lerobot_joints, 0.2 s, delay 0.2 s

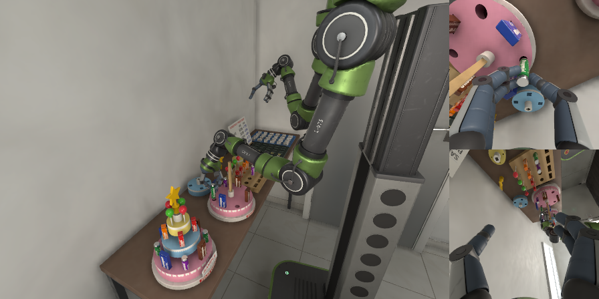R joints 57 16 131 -132 107 19, 409 -439 1262, 31 53 -79, -87 50 0, 100, tips 0 -59 146, 12 58 147, -12 58 147. L joints -28 7 94 -34 -80 -113, 519 46 957, 3 -7 -100, 79 61 -2, 10, tips 0 15 145, 12 -13 146, -12 -12 146. Torso joints 785. Base. Camera 172 773 1514, 32 -85 -42, -94 -34 -5
{"right_j1.pos": 56.8, "right_j2.pos": 15.5, "right_j3.pos": 130.5, "right_j4.pos": -131.8, "right_j5.pos": 107.4, "right_j6.pos": 19.1, "right_grip.pos": 79, "right_thumb_x.pos": 0.0, "right_thumb_y.pos": -58.9, "right_thumb_z.pos": 145.7, "right_index_x.pos": 11.5, "right_index_y.pos": 57.9, "right_index_z.pos": 146.7, "right_middle_x.pos": -11.5, "right_middle_y.pos": 57.9, "right_middle_z.pos": 146.7, "left_j1.pos": -28.2, "left_j2.pos": 6.5, "left_j3.pos": 93.5, "left_j4.pos": -33.9, "left_j5.pos": -79.9, "left_j6.pos": -112.7, "left_grip.pos": 8, "left_thumb_x.pos": 0.0, "left_thumb_y.pos": 14.5, "left_thumb_z.pos": 144.6, "left_index_x.pos": 11.5, "left_index_y.pos": -13.0, "left_index_z.pos": 146.3, "left_middle_x.pos": -11.5, "left_middle_y.pos": -12.4, "left_middle_z.pos": 146.1, "t1.pos": 785.5, "forward.pos": 0.0, "left.pos": 0.0, "turn_left.pos": 0.0}

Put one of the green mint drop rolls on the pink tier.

{"right_j1.pos": 56.8, "right_j2.pos": 15.5, "right_j3.pos": 130.5, "right_j4.pos": -131.8, "right_j5.pos": 107.4, "right_j6.pos": 19.1, "right_grip.pos": 79, "right_thumb_x.pos": 0.0, "right_thumb_y.pos": -59.5, "right_thumb_z.pos": 145.7, "right_index_x.pos": 11.5, "right_index_y.pos": 57.5, "right_index_z.pos": 147.0, "right_middle_x.pos": -11.5, "right_middle_y.pos": 57.6, "right_middle_z.pos": 147.0, "left_j1.pos": -27.9, "left_j2.pos": 6.9, "left_j3.pos": 90.2, "left_j4.pos": -33.5, "left_j5.pos": -77.9, "left_j6.pos": -111.5, "left_grip.pos": 0, "left_thumb_x.pos": 0.0, "left_thumb_y.pos": 6.5, "left_thumb_z.pos": 141.6, "left_index_x.pos": 11.5, "left_index_y.pos": -5.8, "left_index_z.pos": 143.6, "left_middle_x.pos": -11.5, "left_middle_y.pos": -7.3, "left_middle_z.pos": 144.0, "t1.pos": 785.5, "forward.pos": 0.1, "left.pos": 0.0, "turn_left.pos": 0.0}
